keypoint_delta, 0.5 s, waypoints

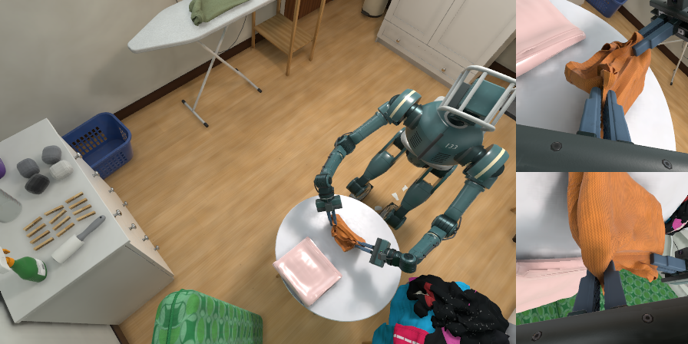R 377 1313 441, 30 65 -70, 93 -36 6, 7. L 476 1309 337, -71 52 48, 39 -28 88, 5. Base. Camera 2134, 2 88 47, 100 -2 0

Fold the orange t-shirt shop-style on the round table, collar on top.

R504496507508494497500499499 L507497503499499499500495507 B500500500
